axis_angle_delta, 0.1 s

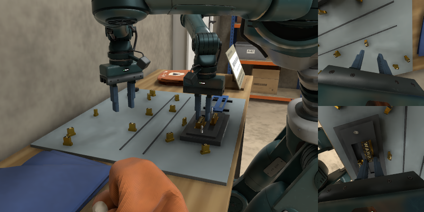R 249 39 49, -1 1 -100, 100 0 -1, 16. L 459 136 91, 0 0 -100, 54 84 0, 39. Base. Camera 101 795 355, 33 -88 -34, -94 -35 -1

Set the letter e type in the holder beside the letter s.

right position: 0.0 0.1 0.0; rotation: 0.02 -1.00 0.02 0.2; gripper: 1.1
left position: 0.0 0.0 0.0
base: 0.0 0.0 0.0
